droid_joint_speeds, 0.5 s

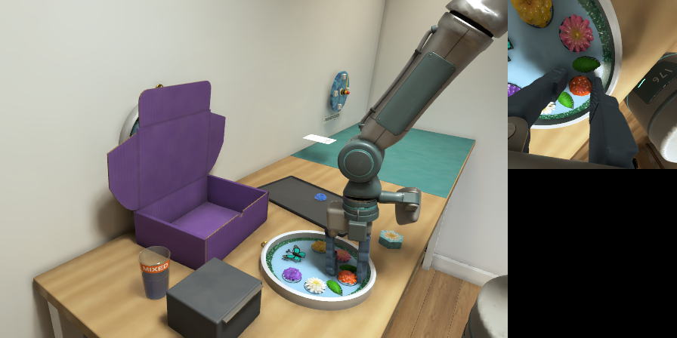R joints -16 20 133 -1 34 -94, 369 94 843, -12 -4 -99, -93 -34 12, 40. Torso joints 110. Base. Camera 162 686 1292, 60 -71 -37, -75 -66 5

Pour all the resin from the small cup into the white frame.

[-0.17, -0.18, -0.13, -0.32, 0.32, 0.51, 0.11, 0.000, 0.000, 0.000, 0.000]
